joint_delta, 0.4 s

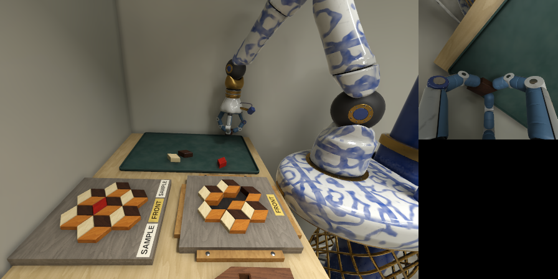R joints 28 22 -17 121 10 38 -67, 342 -263 48, 0 -1 -100, 97 26 0, 26, tips 0 -24 133, 15 8 130, -18 12 132. Torso joints 511. Base. Camera 462 467 338, -5 -91 -41, -100 3 5

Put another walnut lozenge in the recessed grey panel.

R368447480559485495750485t500503498i500500500m503496498 B500500500
